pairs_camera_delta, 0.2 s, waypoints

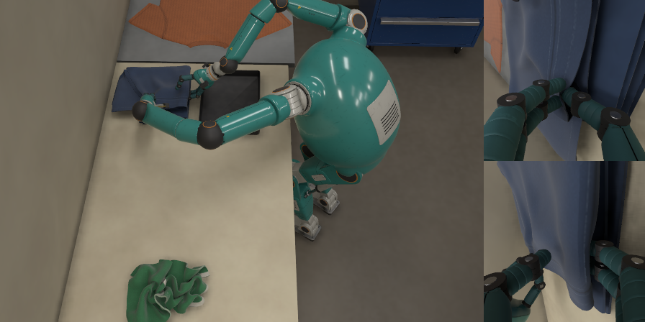R -238 -282 2147, -80 36 48, 60 49 63, 29, tips 0 -23 145, 12 22 146, -12 23 147. L -356 -225 2109, -3 -21 98, 3 98 21, 0, tips 0 6 147, 12 -6 147, -12 -9 148. Base. Camera 1651, 0 -58 -81

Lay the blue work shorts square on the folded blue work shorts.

R: position x=-1 y=-1 z=-2 grip=+1 thumb thumb_x=+0 thumb_y=+0 thumb_z=+0 index index_x=+0 index_y=+0 index_z=+0 middle middle_x=+0 middle_y=+0 middle_z=-1 | L: position x=+0 y=+0 z=+0 thumb thumb_x=+0 thumb_y=-14 thumb_z=-7 index index_x=+0 index_y=+9 index_z=-4 middle middle_x=+0 middle_y=+11 middle_z=-5 | base forward=+0 left=+0 turn_left=+0.0
